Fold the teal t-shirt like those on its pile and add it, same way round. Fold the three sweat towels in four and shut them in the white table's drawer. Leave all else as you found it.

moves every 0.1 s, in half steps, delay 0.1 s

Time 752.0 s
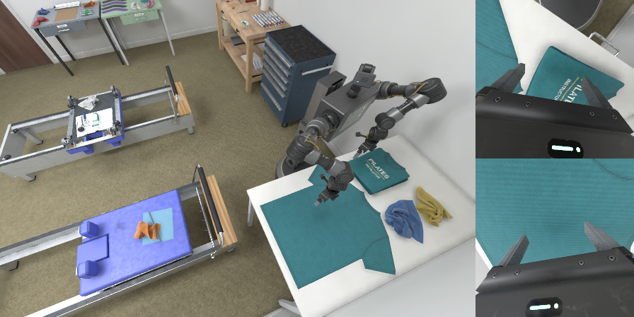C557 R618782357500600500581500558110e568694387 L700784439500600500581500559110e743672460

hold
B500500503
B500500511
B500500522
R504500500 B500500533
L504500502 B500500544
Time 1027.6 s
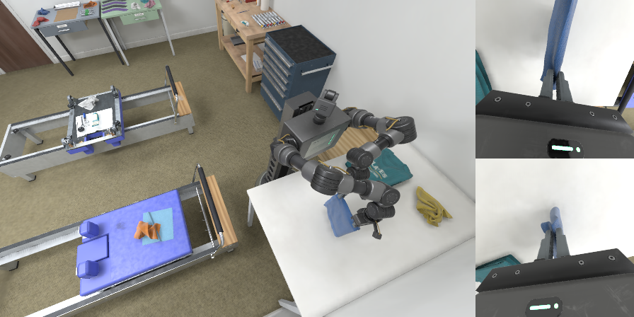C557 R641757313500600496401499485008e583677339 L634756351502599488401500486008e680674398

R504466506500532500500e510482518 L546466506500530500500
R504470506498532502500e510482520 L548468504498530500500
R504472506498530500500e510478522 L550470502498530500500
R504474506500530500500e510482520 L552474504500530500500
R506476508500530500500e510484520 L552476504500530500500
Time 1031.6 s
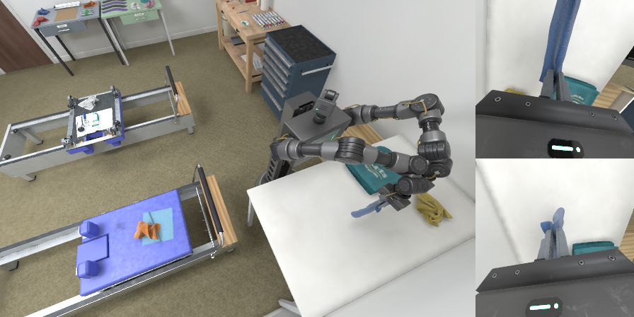C557 R664737332495600498452499588008e610669366 L698736350488599493453500588007e712664421

hold
hold
hold
hold
hold
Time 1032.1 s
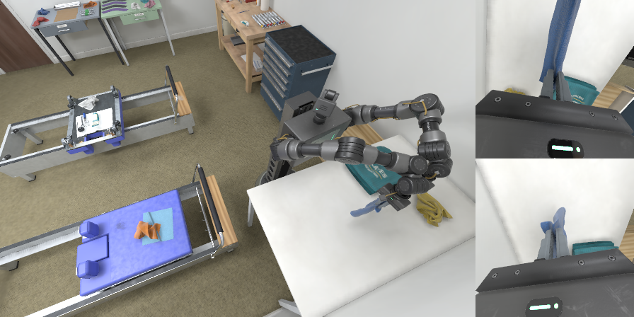C557 R664737332495600498452499588008e610669366 L698736350488599493453500588007e712664421

hold
hold
hold
hold
hold
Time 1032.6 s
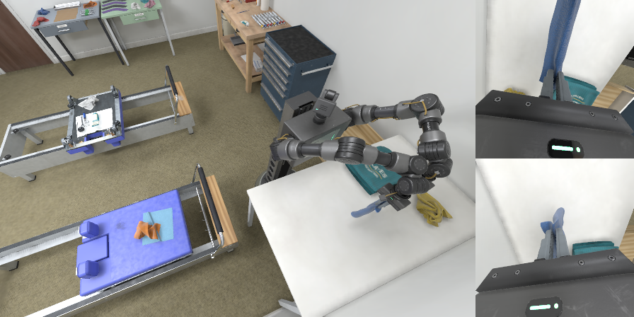C557 R664737332495600498452499588008e610669366 L698736350488599493453500588007e712664421

hold
hold
B500500501
B500500505
B500500512
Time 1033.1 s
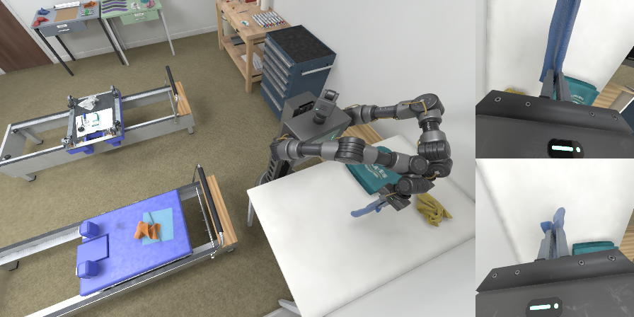C557 R664737332495600498452499588008e610669366 L698736350488599493453500588007e712664421

B500500521
R502500502 B500500529
L504498504 B500500536
B500500542
R500498502 B500500549
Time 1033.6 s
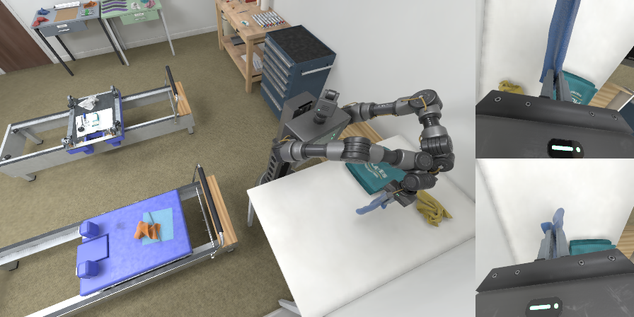C557 R674737337495600498445499583008e617669367 L706736358489599492446500584007e714664430

R500498502 L500500502 B500500555
B500500560
R502500502 B500500566
B500500570
L500500502500498500500 B500500576
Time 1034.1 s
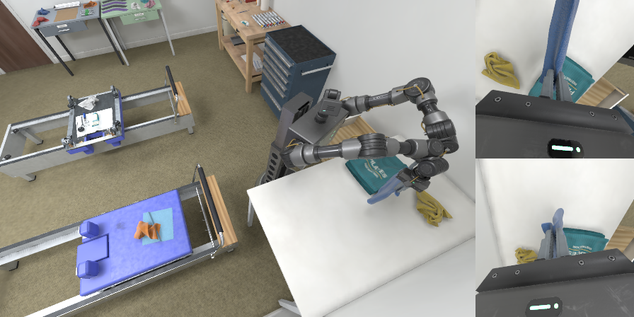C557 R698737354496600497430499571008e636669372 L724736381490599490430500572007e718664453

B500500580
B500500582
L500498502500498500500 B500500585
R498500500500498500500 B500500587
B500500586
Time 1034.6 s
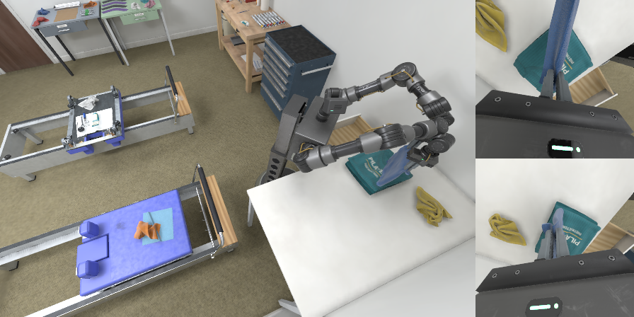C557 R724737386497600496412499548007e659669385 L741736420493599488412500548007e715664487

R498498500 B500500588
B500500587
B500500586
B500500584
B500500582
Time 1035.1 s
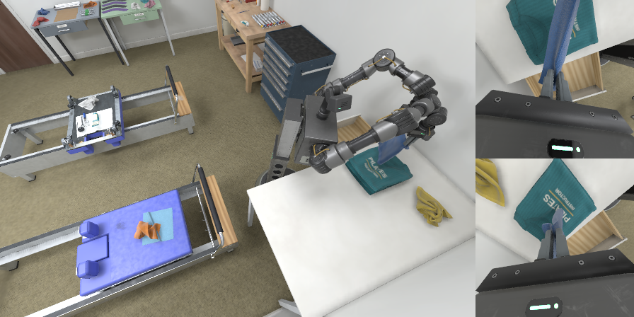C557 R740737427498600495402499517007e679669406 L747736465498599486402500518007e700664520

B500500580
B500500575
B500500571
B500500567
B500500562
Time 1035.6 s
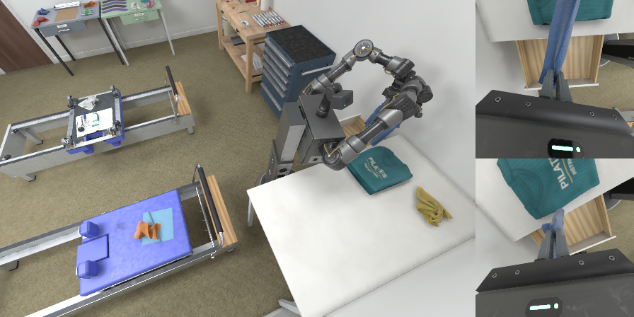C557 R743737467500600494401499489007e691669430 L739736505502599486401500490007e679664545

R500500498 L500498498 B500500556
B500500550
R500500496 B500500543
L500500496 B500500536
B500500529
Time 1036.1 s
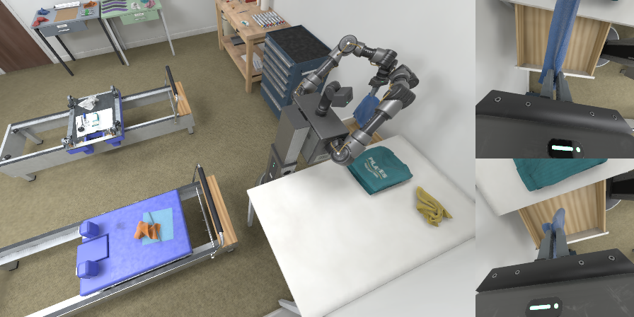C557 R739737494501600495405499469007e695669447 L727736531504599487405500470007e660664558

B500500522
B500500515
R500500496
hold
hold
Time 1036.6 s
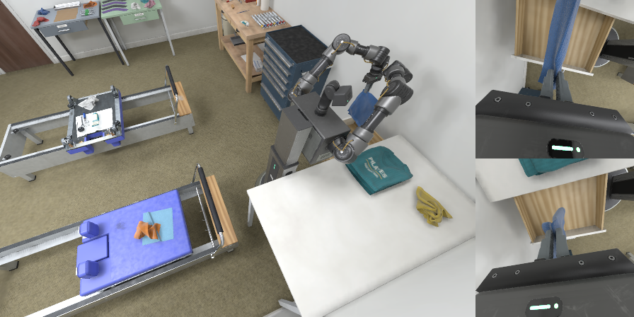C557 R736737504501600495407499463007e695669453 L721736539505599487407500463007e653664562

R502498498
L500500500
hold
hold
hold
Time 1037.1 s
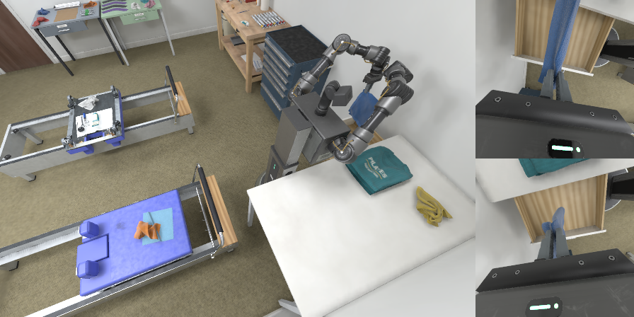C557 R736737503501600495407499463007e695669453 L722736539505599487407500464007e653664561

hold
B493500500
B479500500
B467500500
B465500500
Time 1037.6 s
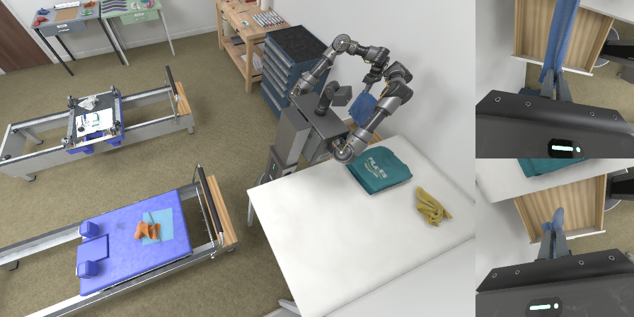C557 R734737502501600495407499463007e692669452 L720737538505599487407499464007e650664560

B474500500
hold
hold
hold
hold
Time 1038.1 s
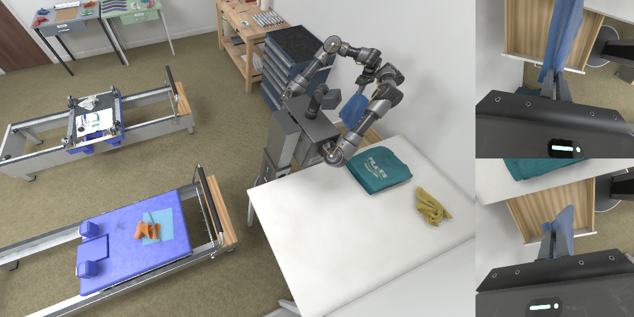C557 R722736498502600495407500463007e682669448 L708736533506599487407501464007e640664556

hold
hold
hold
hold
hold
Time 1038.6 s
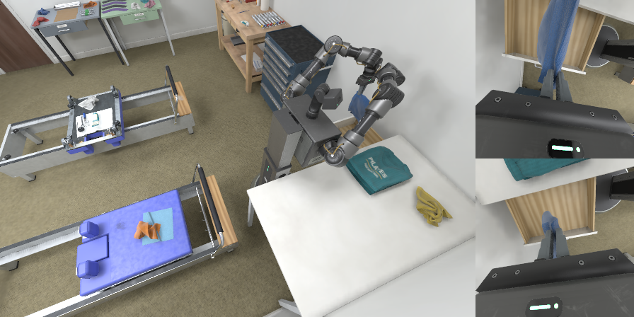C557 R722736498502600495407500463007e682669448 L708736533506599487407501464007e640664556

hold
hold
hold
R504512498 L504512500
R510526498498500500500 L510526500
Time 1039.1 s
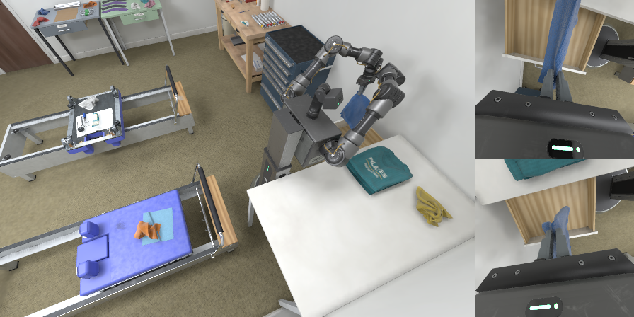C557 R723736498501600495407499463007e682669448 L709736533505599487407500464007e640664556

R512540498496500498500 L514542498498500500500
R514550496496500498500 L514550498
R512554496496500498500 L514554500
R512556496494500498500 L514556498498498498500
R512556496494500496500 L512558498
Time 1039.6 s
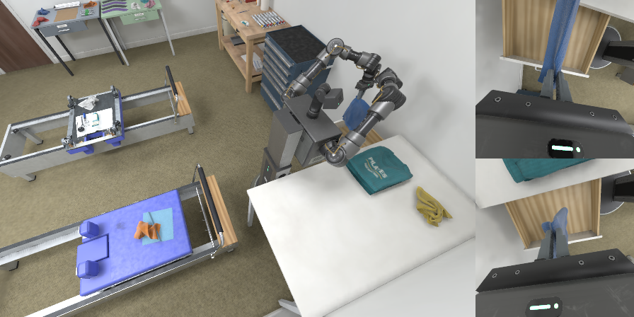C557 R726747497502600492407499464007e688674448 L712747533505599486407500464007e645670559

R510558496 L510558498498500500500
R506556496496500498500 L508556498
R506556496496500498500 L506556498498500498500
R502558496496500498500 L502558500
R500558498498500498500 L500556502
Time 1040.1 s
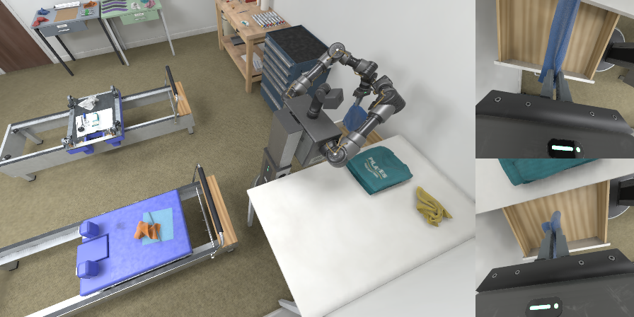C557 R728762497504599488407500464007e693682450 L715762532506599484407500464007e650679563

R498558500 L498558502
R500558498 L498558498
R498558496 L498558498
R498558498e514528502 L498558500
R496558498 L496558500
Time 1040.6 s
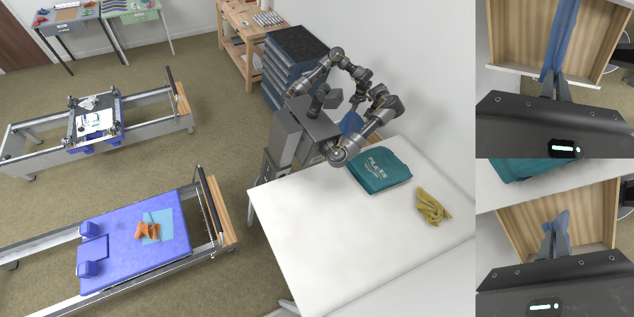C557 R728777496505599487407500464007e699690450 L714777532506598484407500465007e654688567

R494556498 L492556500
R486554494e524538494 L486554496
R478550490e524534490 L476550492
R466542486e520524488 L466542488
R456534482 L456534486
